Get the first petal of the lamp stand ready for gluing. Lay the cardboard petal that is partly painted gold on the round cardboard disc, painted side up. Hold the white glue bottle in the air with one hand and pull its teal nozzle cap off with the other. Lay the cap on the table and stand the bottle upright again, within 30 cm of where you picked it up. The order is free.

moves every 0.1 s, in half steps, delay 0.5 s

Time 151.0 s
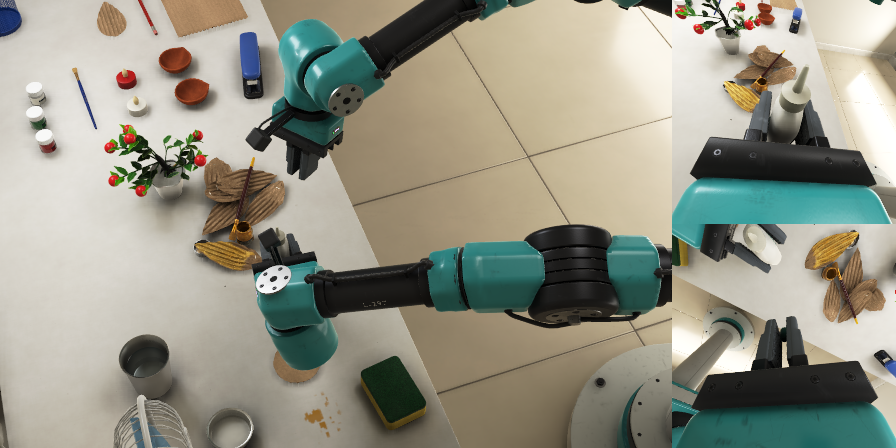C553 R482786494487597482419500558010 L468809472471526592595500530030

R500600514500534500500 L446506466500462500500
R499600504500530500500 L446506466500462500500
R500600502500530500500 L446508466500462500500
R500584500500526500500 L454510469500464500500
R500568500500520500500 L462516472500468500500
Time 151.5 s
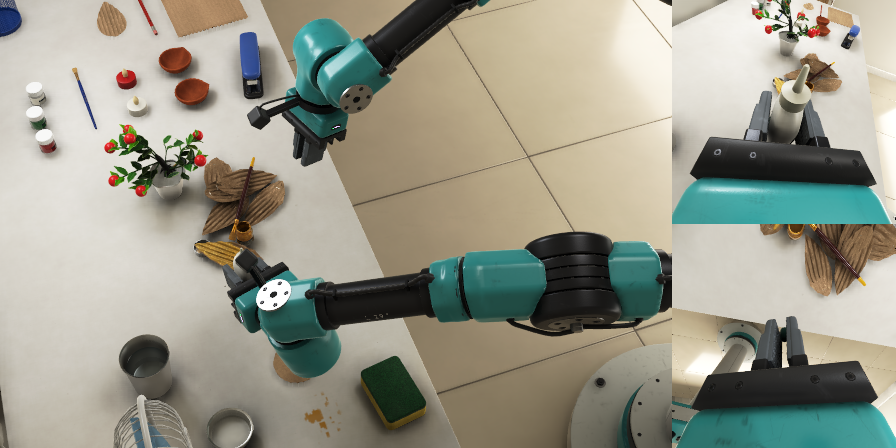C553 R483804509482597487442500582010 L454811462440526576579500562030

R500548502500512500500 L472526484500478502500
R500534502500506500500 L483534491500488502500
R500526500 L492534497
R500522498 L498528500
R500514500 L500522502
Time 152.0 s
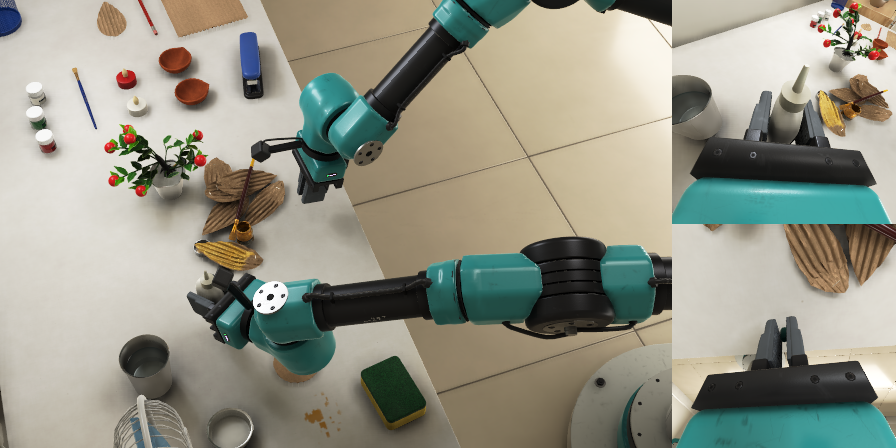C553 R483828509479598492465500594010 L441814453419526553555499584030

L500518500
L500510500
hold
R500502500
hold
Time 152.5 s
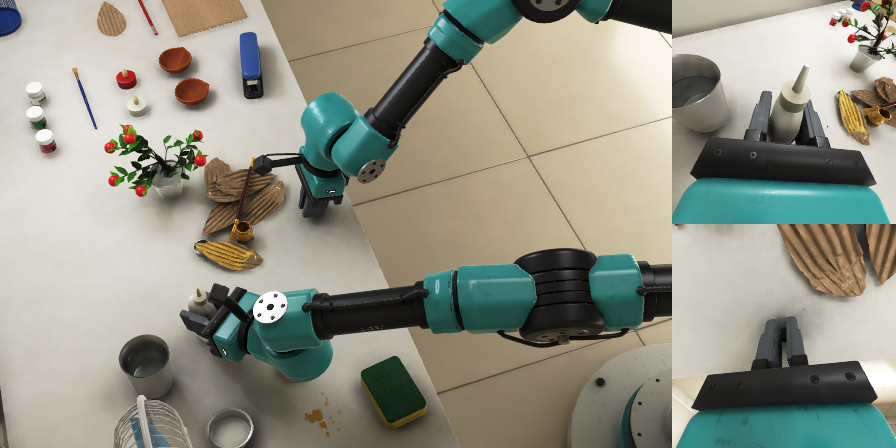C553 R483835510479598492467500594010 L439822452416526549550500587030

R500502500500500500524 L500502500500500498531
hold
L500502500500500500500
L500500500
hold
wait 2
